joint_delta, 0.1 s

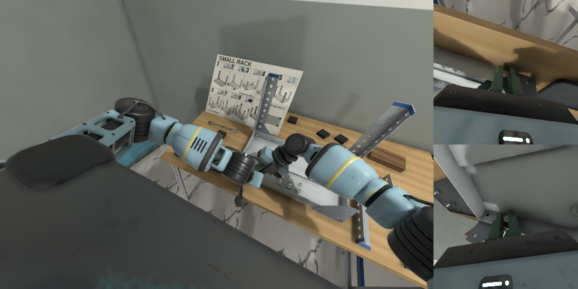R joints 85 7 -88 59 104 -64 -141, 494 66 25, -24 50 -83, 0 -86 -52, 12. L joints 88 29 -103 111 39 -69 96, 458 72 23, 43 -12 -89, 1 99 -13, 12. Torso joints 477. Base. Head 28 49. Camera 133 37 575, 58 31 -75, 47 -88 0

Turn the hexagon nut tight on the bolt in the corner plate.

R498500502500502502500488 L533354451406558295455488 B500500500
